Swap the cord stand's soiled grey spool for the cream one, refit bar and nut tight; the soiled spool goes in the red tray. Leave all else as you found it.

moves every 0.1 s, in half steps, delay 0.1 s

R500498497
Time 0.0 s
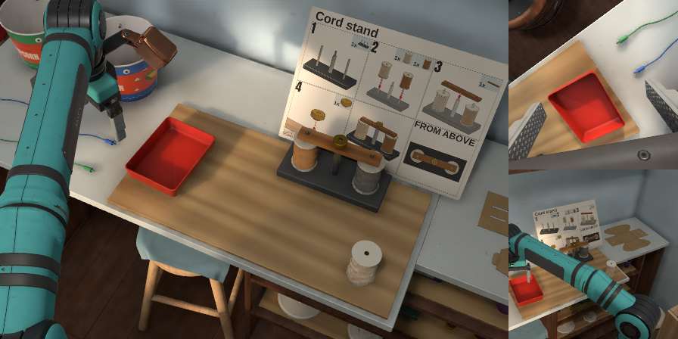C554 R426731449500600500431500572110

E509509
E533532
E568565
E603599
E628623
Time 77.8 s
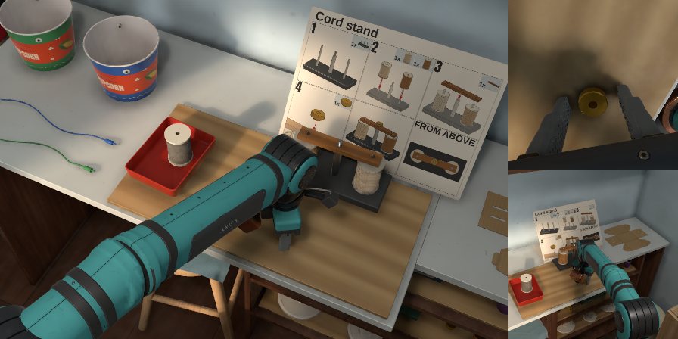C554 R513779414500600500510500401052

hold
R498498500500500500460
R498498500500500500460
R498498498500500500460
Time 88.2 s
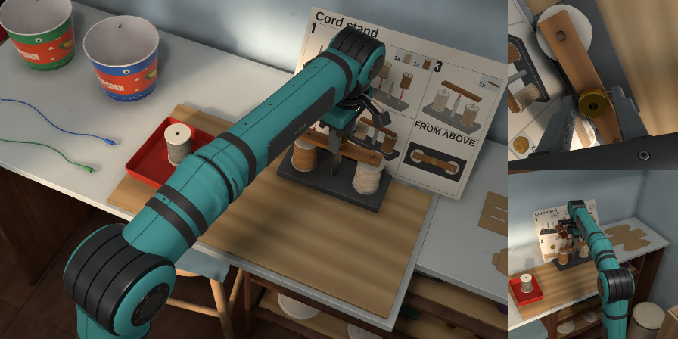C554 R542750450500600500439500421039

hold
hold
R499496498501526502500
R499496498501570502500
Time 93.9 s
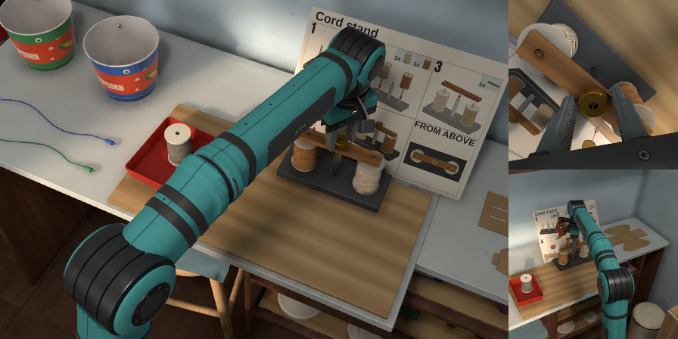C554 R542750450500600500418500442039

R498498499500454500500
hold
R500498497500500500461
hold
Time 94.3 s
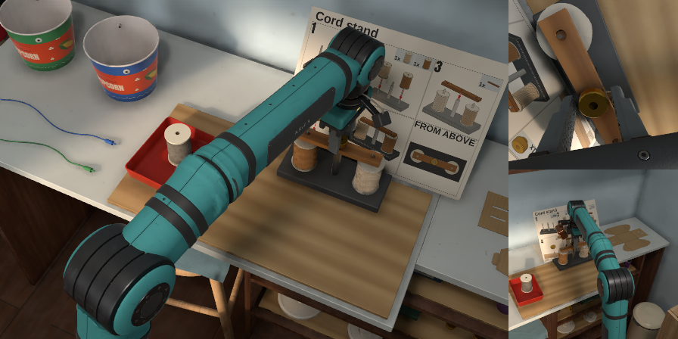C554 R542750450500600500439500421032

hold
hold
R499496498500508500500
R499496498500546500500
R499496498500590500500
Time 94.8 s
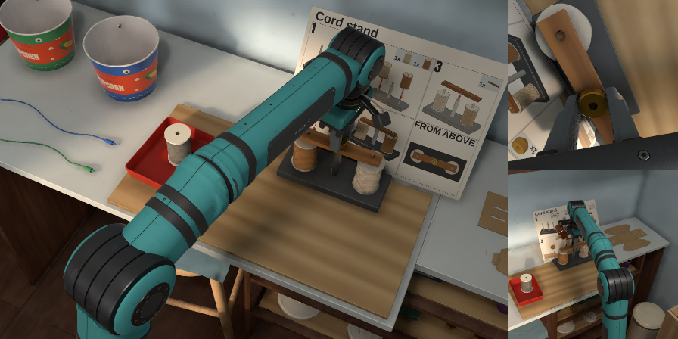C554 R542750450500600500438500422029

R499496499500624500500
R498496499500634500500
R499496497500636500500
R501496498500636500500
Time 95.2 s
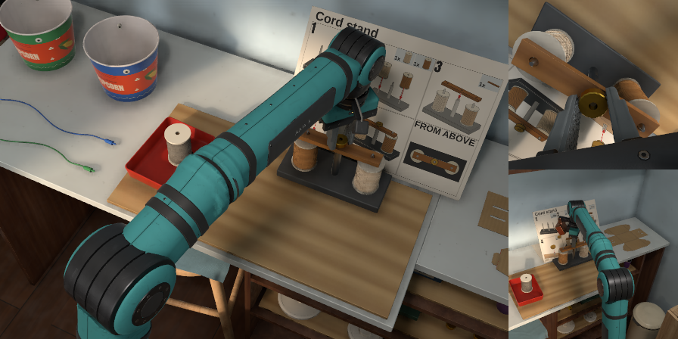C554 R542750450500600499401500483029

R500496498500638500500
R500496498500638500500
R499496498500636500500
R499496498500636500500
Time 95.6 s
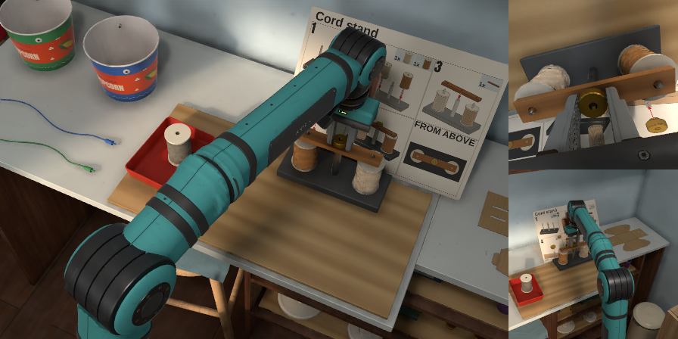C554 R542750450500600500415500553029

R499496499500636500500
R498496499500638500500
R498496499500636500500
R500496498500636500500
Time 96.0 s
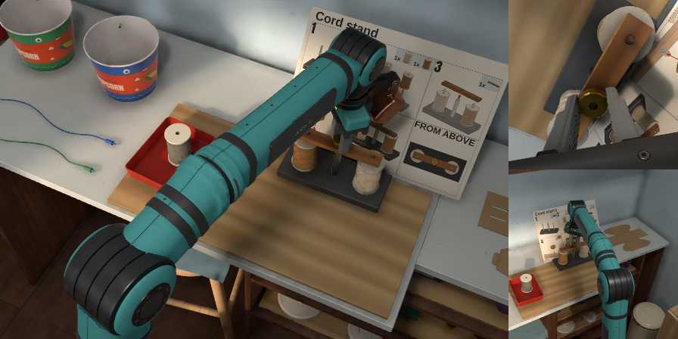C554 R542750450499600500492500600029

R500496498500636500500
R500496498500638500500
R499496498500638500500
R499496498500636500500
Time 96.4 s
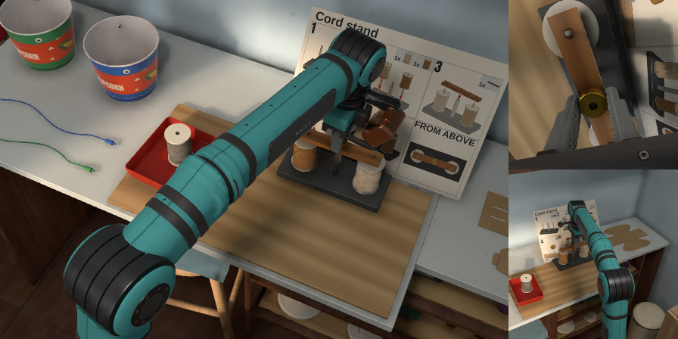C554 R542750450500600500561500580029

R498496499500636500500
R498496499500636500500
R500498500500636500500
R500498498500630500500
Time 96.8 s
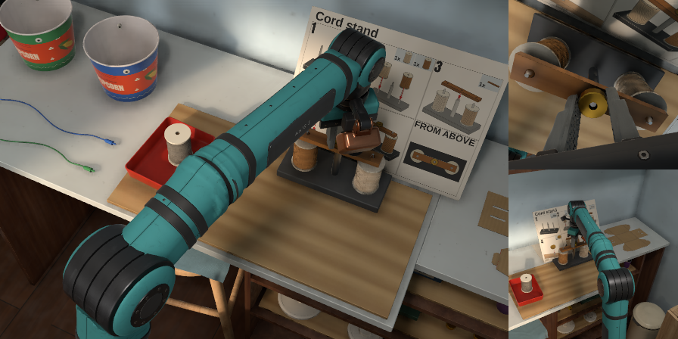C554 R542750450500600501600500509029

R500496498500590500500
R499496498500546500500
hold
hold
